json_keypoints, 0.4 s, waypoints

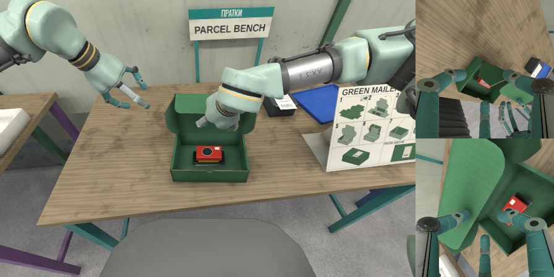R 518 -20 217, 57 17 -80, -82 6 -57, 50, tips 0 -36 146, 28 16 146, -26 16 146. L 546 205 271, 30 -37 -88, 89 -22 40, 69, tips 0 43 147, 37 -21 147, -37 -21 146. Base. Head 0 48. Camera 104 2 590, 67 0 -75, 0 -100 0
{"right": {"points": [449.3, -39.7, 313.4, 546.5, -22.0, 236.9, 489.6, -17.8, 197.2], "thumb": [0.0, -35.8, 145.6], "index": [27.6, 15.9, 145.6], "middle": [-26.3, 15.8, 145.7]}, "left": {"points": [509.8, 249.3, 376.0, 585.7, 194.9, 288.4, 506.0, 214.7, 252.8], "thumb": [0.0, 42.6, 147.1], "index": [37.0, -21.3, 146.6], "middle": [-37.3, -21.2, 146.4]}, "base": [0.0, 0.0, 0.000], "head": [0.000, 0.838]}

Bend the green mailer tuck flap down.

{"right": {"points": [452.5, -40.9, 341.7, 551.4, -23.5, 258.6, 460.1, -18.8, 213.4], "thumb": [0.0, -58.9, 143.6], "index": [38.0, 21.8, 146.2], "middle": [-37.6, 22.1, 146.6]}, "left": {"points": [518.3, 241.6, 382.9, 593.6, 187.1, 294.8, 513.9, 206.8, 259.7], "index": [37.6, -21.5, 146.7], "middle": [-37.6, -21.4, 146.5]}, "base": [0.1, 0.0, 0.000]}
